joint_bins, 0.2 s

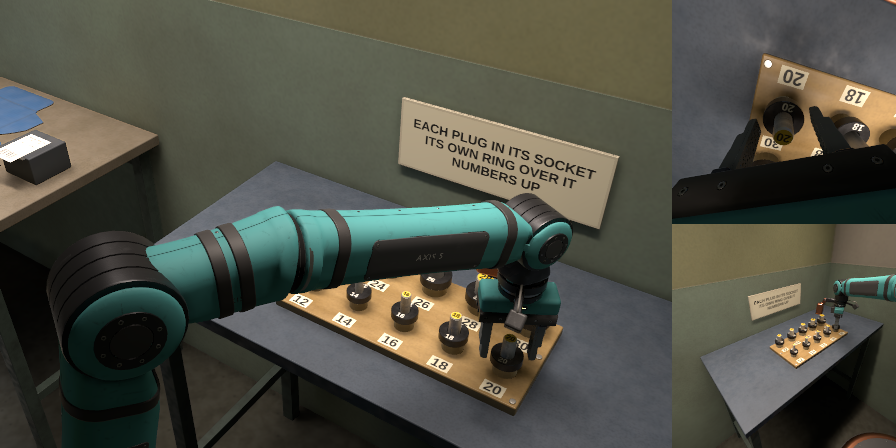R joints 33 6 98 0 76 -59, 609 -355 46, 0 0 -100, -44 90 0, 62. Camera -194 -516 830, 71 41 -58, 50 -86 0

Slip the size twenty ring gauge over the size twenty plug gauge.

127 124 121 128 140 122 144
